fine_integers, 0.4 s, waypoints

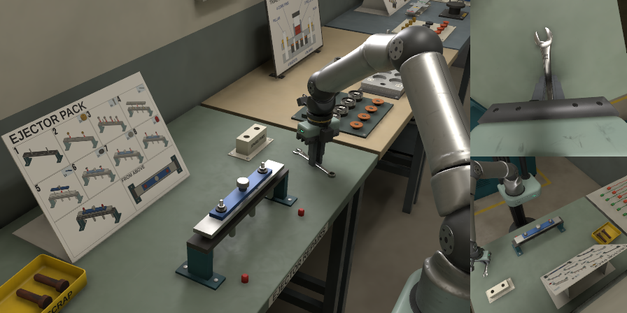R 499 -415 13, 0 0 -100, -47 -89 0, 13. Camera 11 841 795, 44 -74 -50, -86 -52 1
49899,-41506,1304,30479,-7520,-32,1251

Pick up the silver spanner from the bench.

49640,-41078,2804,30506,-7408,-32,0
